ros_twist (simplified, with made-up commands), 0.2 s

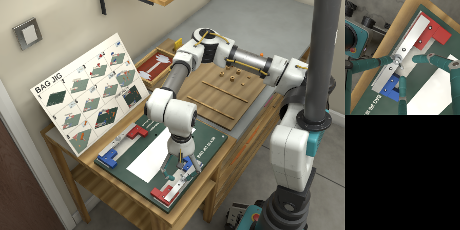R 356 185 62, 0 0 -100, 100 -2 0, 43, tips 0 -27 199, 24 14 200, -24 14 200. Base. Camera 56 706 1004, 36 -57 -73, -85 -53 -1

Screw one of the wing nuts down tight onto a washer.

twist: {linear: {x: 0.000, y: 0.000, z: 0.000}, angular: {x: 0.00, y: 0.00, z: 0.00}}
gripper: {position: 0.045}
thumb: {thumb_x: 0.000, thumb_y: -0.006, thumb_z: 0.002}
index: {index_x: 0.000, index_y: 0.000, index_z: 0.000}
middle: {middle_x: 0.000, middle_y: 0.000, middle_z: 0.000}
cmd_vel: {linear: {x: 0.000, y: 0.000}, angular: {z: 0.00}}
